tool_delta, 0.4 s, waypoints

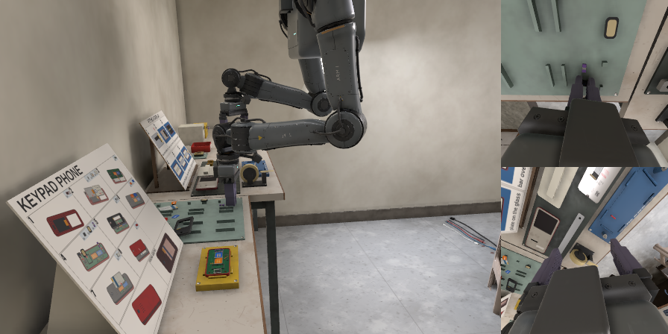R -71 238 1513, 0 100 0, 68 0 73, 94. L -80 394 1180, 0 100 0, 14 0 99, 11. Base. Camera 1213, -1 24 97, 100 5 0

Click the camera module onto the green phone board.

L500500494500500500495
